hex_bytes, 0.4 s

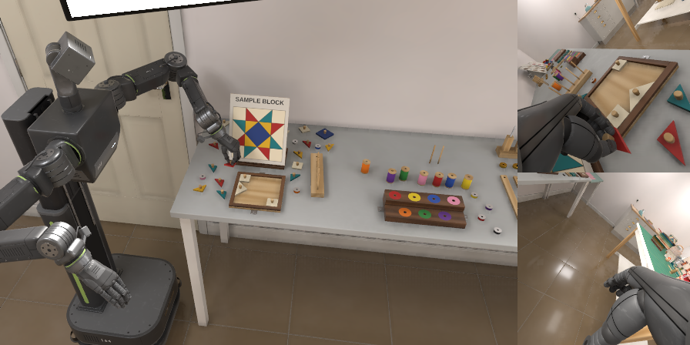R -389 980 678, 0 100 0, 93 0 -36, 81, tips 13 -10 103, 18 89 104, 3 90 105, -11 90 102, -24 88 86. L -120 1125 1392, 0 100 0, -94 0 35, 5, tips 13 -29 104, 20 -46 105, 5 -47 106, -8 -35 50, -18 -34 45. Base. Camera 1200, -1 65 76, 100 1 0

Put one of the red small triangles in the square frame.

8008008008008008000008008008008008008008008008008008008008008008008426D27C77F1805BBDFFF7FF7ED7FF8008008008008008008027F47F5800800800800800800
